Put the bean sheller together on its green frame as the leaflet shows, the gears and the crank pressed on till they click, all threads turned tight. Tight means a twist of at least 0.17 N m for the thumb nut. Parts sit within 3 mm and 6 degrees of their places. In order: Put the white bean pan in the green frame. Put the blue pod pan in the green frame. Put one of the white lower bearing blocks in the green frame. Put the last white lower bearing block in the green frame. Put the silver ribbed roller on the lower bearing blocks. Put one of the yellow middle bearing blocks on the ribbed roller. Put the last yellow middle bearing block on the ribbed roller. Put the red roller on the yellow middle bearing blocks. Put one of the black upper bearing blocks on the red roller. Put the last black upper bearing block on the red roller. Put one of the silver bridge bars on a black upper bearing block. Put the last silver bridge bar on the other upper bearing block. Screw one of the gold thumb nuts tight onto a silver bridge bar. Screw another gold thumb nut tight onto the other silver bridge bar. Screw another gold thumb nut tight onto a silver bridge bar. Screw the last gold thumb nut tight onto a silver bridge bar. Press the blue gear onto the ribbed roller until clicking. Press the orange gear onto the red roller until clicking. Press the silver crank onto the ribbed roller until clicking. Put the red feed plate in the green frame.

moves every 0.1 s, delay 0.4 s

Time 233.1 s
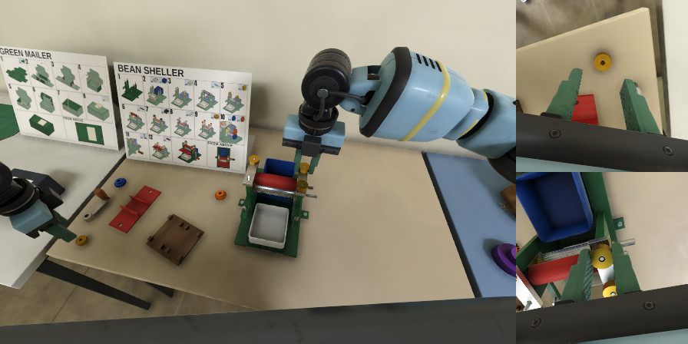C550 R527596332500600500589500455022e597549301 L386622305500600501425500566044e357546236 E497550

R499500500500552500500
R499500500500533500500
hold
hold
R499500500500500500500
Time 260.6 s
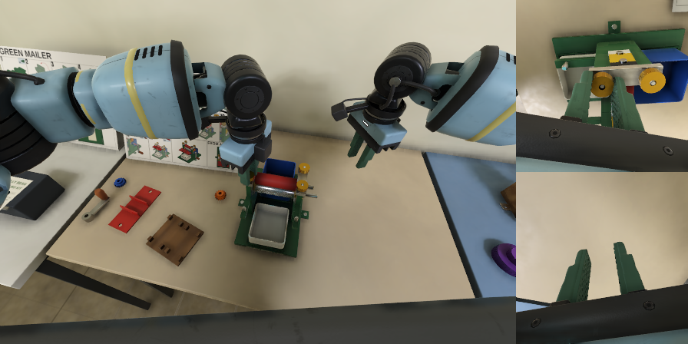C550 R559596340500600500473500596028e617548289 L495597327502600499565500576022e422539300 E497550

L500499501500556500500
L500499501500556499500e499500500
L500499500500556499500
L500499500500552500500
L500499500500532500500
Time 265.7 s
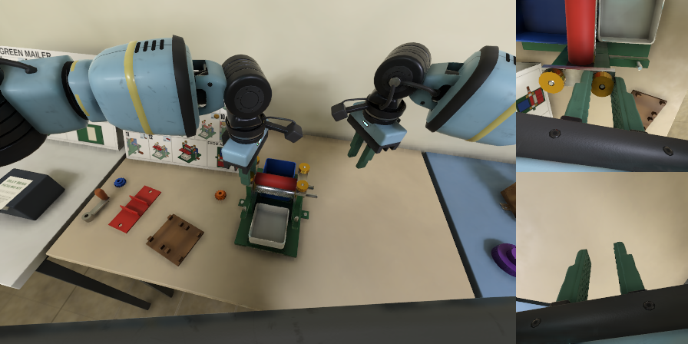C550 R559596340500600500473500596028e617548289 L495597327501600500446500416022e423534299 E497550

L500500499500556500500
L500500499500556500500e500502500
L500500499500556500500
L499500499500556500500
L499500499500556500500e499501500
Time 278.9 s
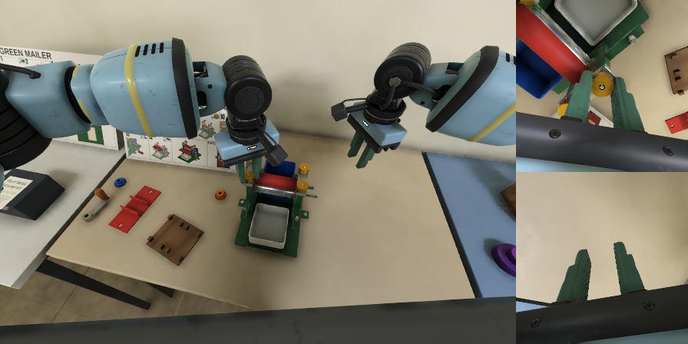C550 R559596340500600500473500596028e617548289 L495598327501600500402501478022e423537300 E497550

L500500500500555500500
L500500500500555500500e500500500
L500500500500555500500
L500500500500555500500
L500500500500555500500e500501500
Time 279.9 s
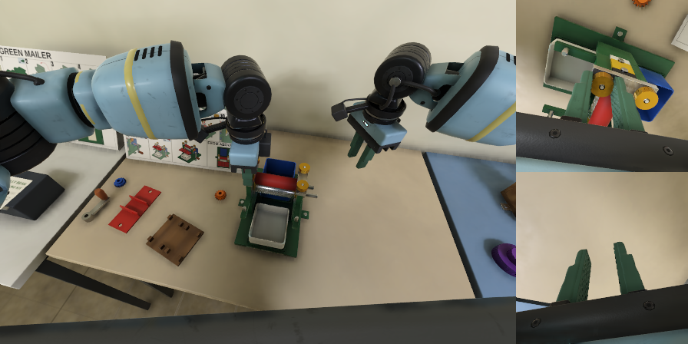C550 R559596340500600500473500596028e617548289 L495597327502600500528500596022e422539300 E497550

L500500500500555500500e500501500
L500500500500555500500
L500500500500555500500
L500500500500542500500e498499499
L500500500500521500500
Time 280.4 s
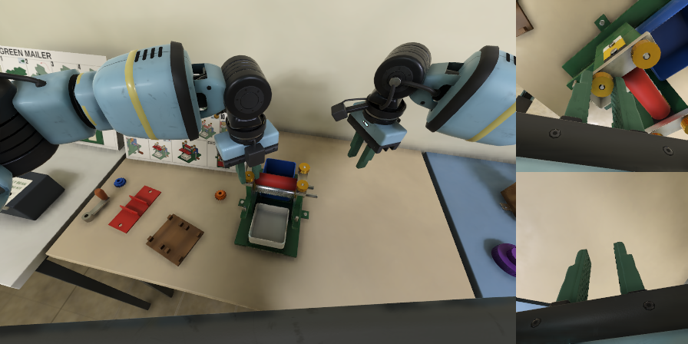C550 R559596340500600500473500596028e617548289 L495597327501600499597499525022e422540300 E497550

hold
hold
hold
L500500500500509500500
L500500500500515500500
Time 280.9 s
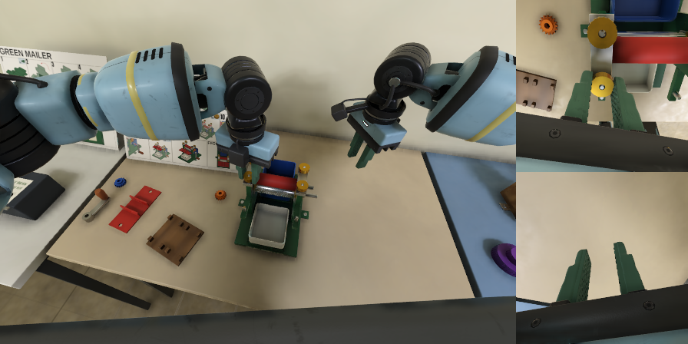C550 R559596340500600500473500596028e617548289 L495598327501600499590499457022e422540300 E497550

L500500500500511500500
hold
hold
L500500500500502500512
hold
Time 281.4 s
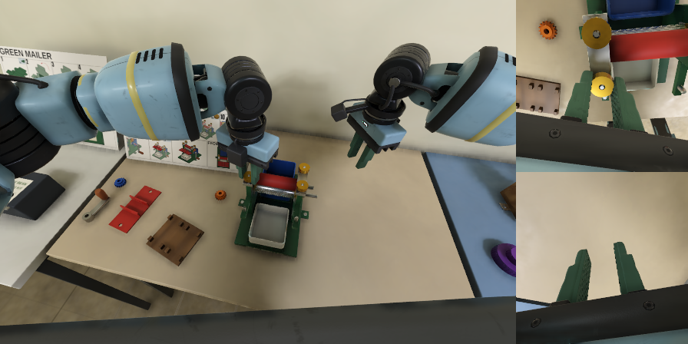C550 R559596340500600500473500596028e617548289 L495598327501600499584499446022e422540300 E497550

hold
hold
R497501501 L500498500500499500500
R485507505 L498485499500494500500
R471514510500499500500 L494473499501487500503
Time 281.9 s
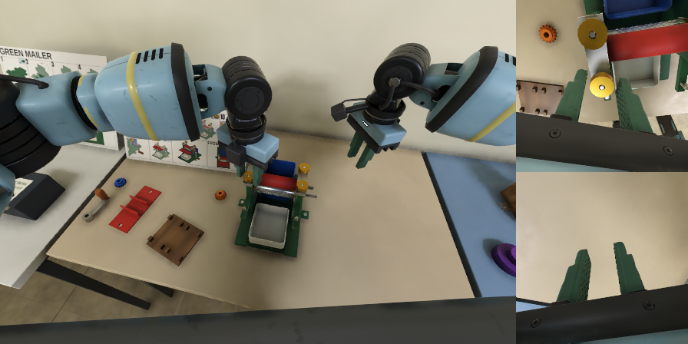C550 R559596340500600500473500596028e617548289 L495598327501600499583499445034e423540300 E497550

R459519514 L481476497501474500500
R455521516500499500500 L467486493500463500508e468489491
R453521516 L455496490500461500500e457492486
R454520515500499500500 L449504489500463500508
R459518513 L447510488500465500500
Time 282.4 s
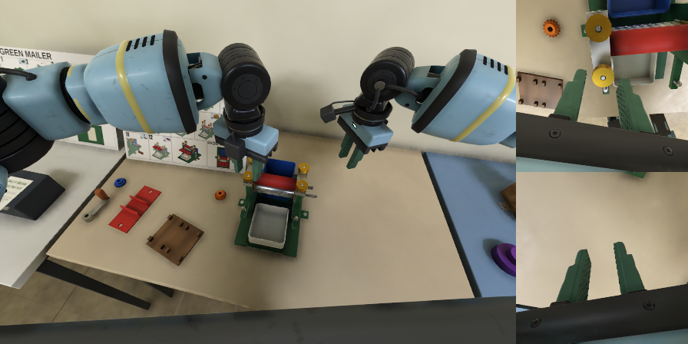C550 R551600343500600500472500596028e608551295 L493590326501600500591499458037e418536299 E497550

R467515511501499500500 L448513489500466500508
R482508507 L449514489499465500500
R495503502 L452515489499463500500e461505472
L461514491500460501500
L472510494500460501500
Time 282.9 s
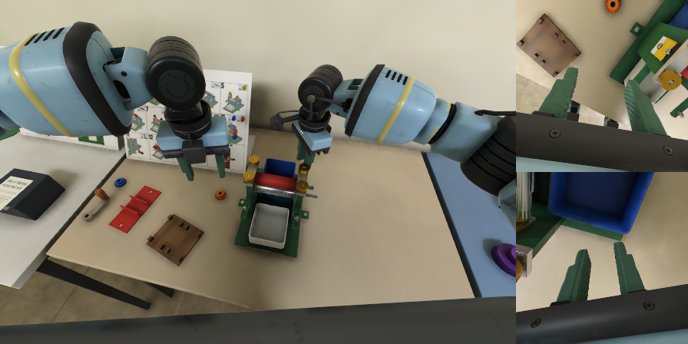C550 R526611352500600500470500596028e586556304 L464592320501600501595499533061e394536288 E497550

L485506497499475500500
L495502499499491500500
hold
hold
hold
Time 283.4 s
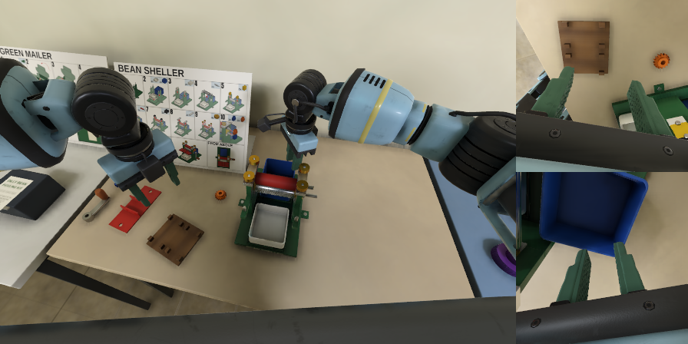C550 R524612352500600500470500595028e585556305 L446598316500600500557500582061e379539277 E497550

hold
B501501502
B503505508
B506511518
B509517527
B511523535
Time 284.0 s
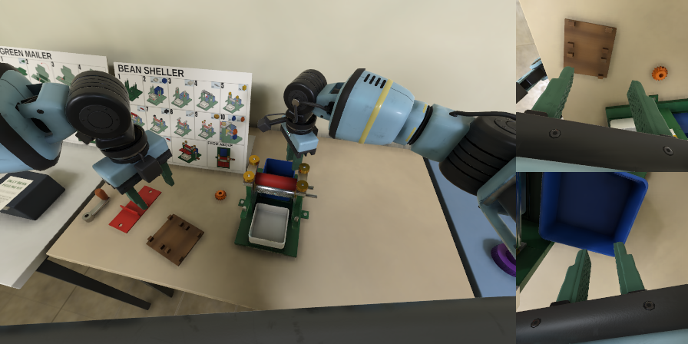C550 R524612352500600500470500595028e585556305 L445598316500600500554500584061e379540277 E497550

B513528542
B515531548
B517533552
B517535555
B517536556
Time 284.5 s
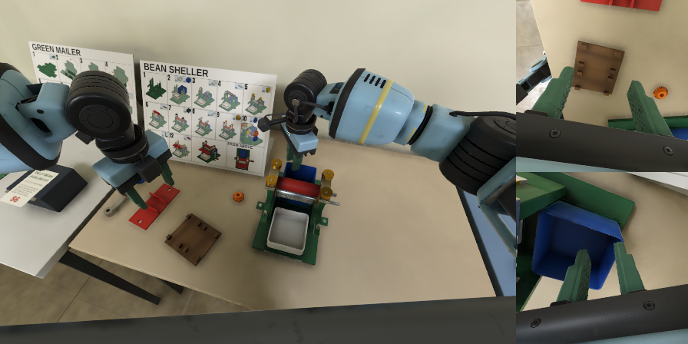C550 R524612352500600500470500595028e581556307 L445598316500600500554500584061e376539275 E497550

B517536556
B517534554
B516532550
B514529545
B512525539
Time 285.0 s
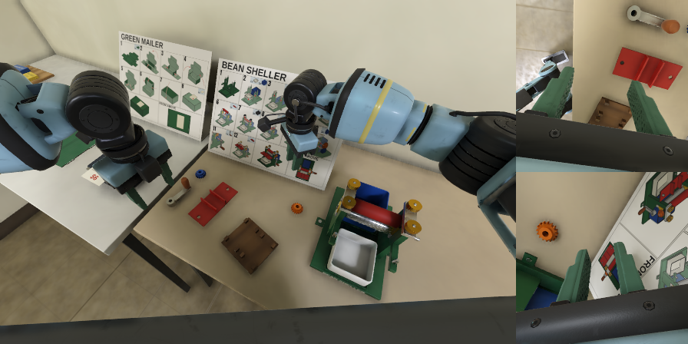C550 R524612352500600500470500595028e585556304 L445598316500600500554500584061e379539277 E497550

B510520532
B508514523
L502499500 B505508514
hold
hold
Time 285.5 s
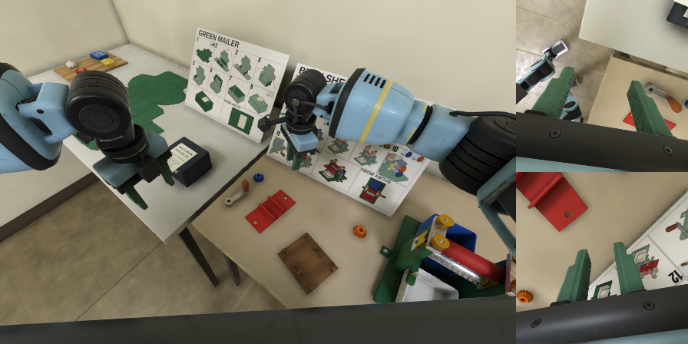C550 R524612352501600500470500595028e583556306 L446598316501600500554500584061e378539276 E497550

hold
hold
hold
R489507503
R480513505500499500500
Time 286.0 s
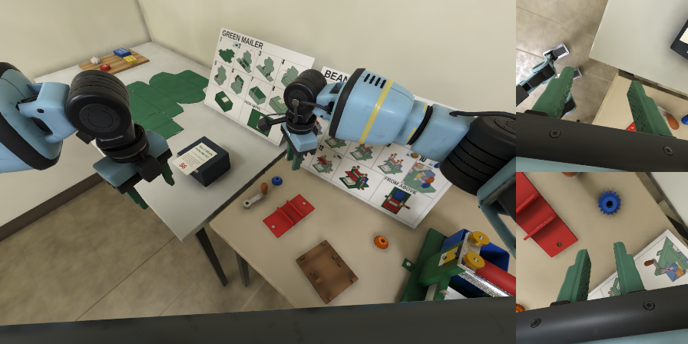C550 R524612352500600501470500595028e585556305 L445598316500600500554500584061e379539277 E497550

R477516506
R479513506500499500500
R487508503
hold
hold
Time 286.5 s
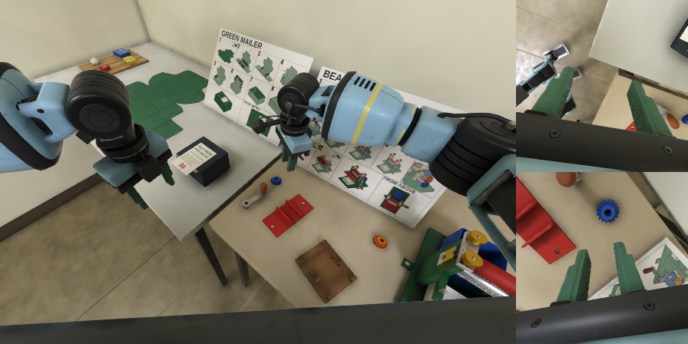C550 R519616354500600500469500595028e577558306 L446598316500600500554500584061e379539277 E497550

hold
hold
hold
R501511500
R501521500500500501500
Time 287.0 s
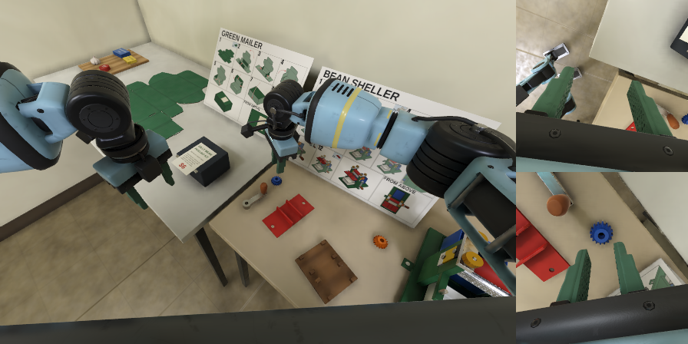C550 R514618355500600500469500595028e574559306 L446598316500600500554500584061e379539277 E497550

R501526500
R500524501
R500523499
R500519500
R500512500
hold
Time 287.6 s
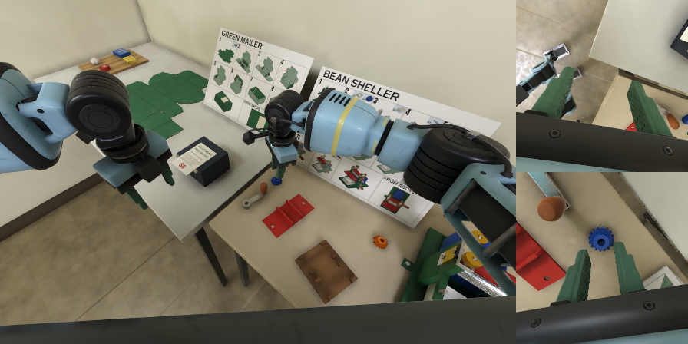C550 R514627355499600500469500595028e573564305 L446598316500600500554500584061e379539277 E497550

hold
R500502500500500500472
hold
hold
hold
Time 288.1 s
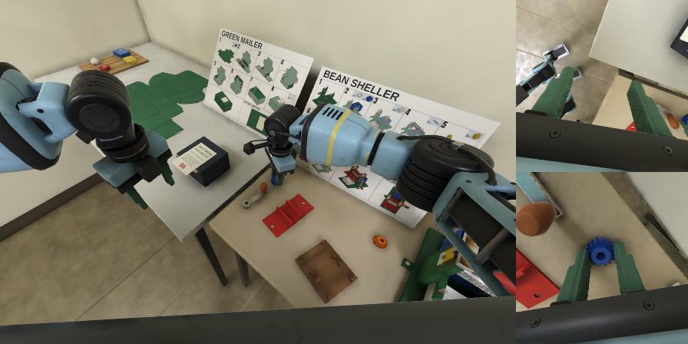C550 R514633355499600500469500595028e572567305 L446598316500600500554500584061e379539277 E497550

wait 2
R505485497498501504500
R510468495497502509500
R517456493497503513500
R522456489496503513500
R521462489495504514500
